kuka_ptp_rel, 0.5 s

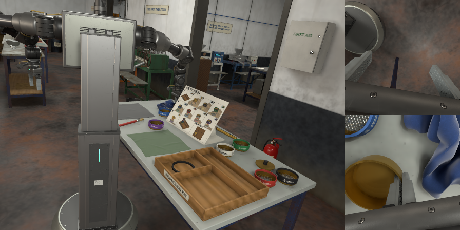R joints 64 61 -104 60 -52 7 -12, 442 -626 61, 0 0 -100, 97 25 0, 3. L joints 95 64 -123 136 -67 -19 97, 321 379 203, 0 0 -100, 87 50 -1, 110. Torso joints 896. Base. Camera -1368 42 654, 89 -32 -34, -29 -95 12

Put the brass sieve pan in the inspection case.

R: PTP_REL {A1 8.26, A2 6.50, A3 1.52, A4 25.61, A5 -9.12, A6 -10.31, A7 15.30}
R: GRIP(0.2)
L: PTP_REL {A1 -0.01, A2 -0.11, A3 0.01, A4 -0.07, A5 0.00, A6 0.04, A7 0.05}
